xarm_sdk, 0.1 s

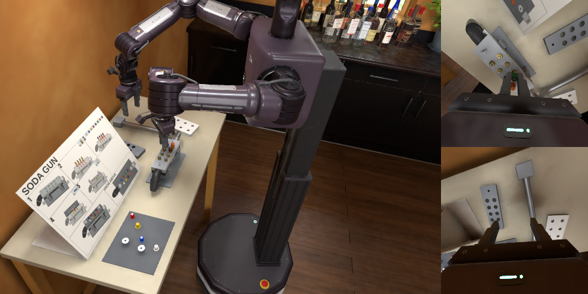R 565 -202 1016, 0 0 -100, -45 -89 0, 68. L 419 -28 984, 0 0 -100, 49 -87 0, 12. Base. Camera 314 929 1812, -9 -75 -66, -100 5 9
right.set_servo_cartesian([565.3, -202.5, 1015.9, -179.9, 0.0, -26.5])
right.set_gripper_position(529)
left.set_servo_cartesian([418.7, -27.8, 983.8, 180.0, -0.1, 29.2])
left.set_gripper_position(93)
base.move(0.0, 0.0, 0.0)

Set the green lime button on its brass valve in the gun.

left.set_servo_cartesian([419.0, -27.7, 978.1, 180.0, -0.1, 29.3])
left.set_gripper_position(0)
